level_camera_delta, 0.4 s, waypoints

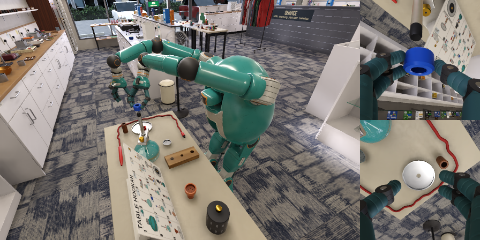R -372 504 944, -1 100 0, -95 -1 31, 51, tips 0 -35 146, 12 34 146, -12 34 147. L -235 444 766, -21 82 -54, 93 0 -36, 35, tips 0 26 145, 12 -27 146, -12 -26 146. Base. Camera 818, -2 58 81, 100 4 0

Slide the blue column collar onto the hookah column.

R500500500500500500501t500500500i500500500m500500500 L495604509502502501485t500494499i500504500m500504499 B500500500
